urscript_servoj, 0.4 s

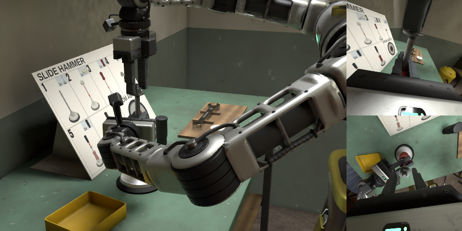R joints 102 8 -92 68 -79 94 74, 499 -4 249, 0 0 -100, -24 -97 0, 41. L joints 58 33 -80 77 -11 42 -108, 501 -24 168, 8 -100 -2, -100 -8 0, 12. Torso joints 472. Base. Camera 176 963 546, 22 -91 -34, -97 -24 -1
servoj([1.7750, 0.1400, -1.6113, 1.1915, -1.3786, 1.6359, 1.2982]) # right
rq_move(160) # right
servoj([1.0205, 0.5697, -1.3878, 1.3432, -0.2007, 0.7388, -1.8838]) # left
rq_move(228) # left
set_torso([0.472])
set_base([0.000, 0.000, 0.0000])

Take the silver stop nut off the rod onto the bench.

servoj([1.7739, 0.1374, -1.6118, 1.1806, -1.3801, 1.6361, 1.2899]) # right
rq_move(236) # right
servoj([1.0105, 0.5663, -1.3981, 1.3264, -0.2099, 0.7420, -1.8903]) # left
rq_move(254) # left
